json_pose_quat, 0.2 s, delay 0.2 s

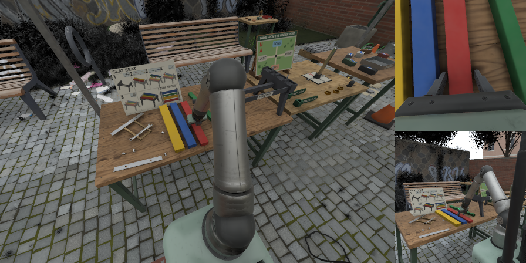R 620 -109 19, 44 -1 -90, -2 -100 0, 63. Camera 5 121 679, 62 -25 -75, -37 -93 0
{"arm": {"position": [0.620, -0.109, 0.019], "rotation": [0.003, 0.975, -0.010, 0.224], "gripper": 0.063}}

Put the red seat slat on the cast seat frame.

{"arm": {"position": [0.620, -0.109, 0.027], "gripper": 0.040}}
